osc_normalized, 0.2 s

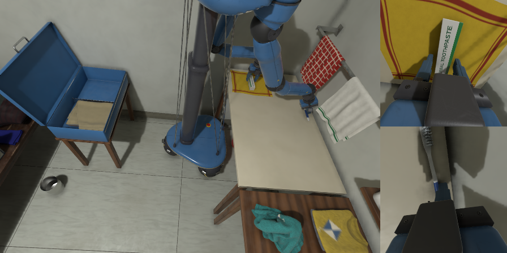R 682 -62 299, 54 -1 -84, 84 -1 54, 0. L 316 204 312, 0 0 -100, -100 2 0, 52. Base. Camera -218 -918 1215, 7 58 -81, 99 2 10

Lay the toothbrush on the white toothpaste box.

[-0.081, -0.003, 0.000, 0.008, 0.061, 0.000, 0.96, -0.002, 0.001, 0.053, 0.000, 0.000, 0.000, -0.12, 0.000, 0.000, 0.000]
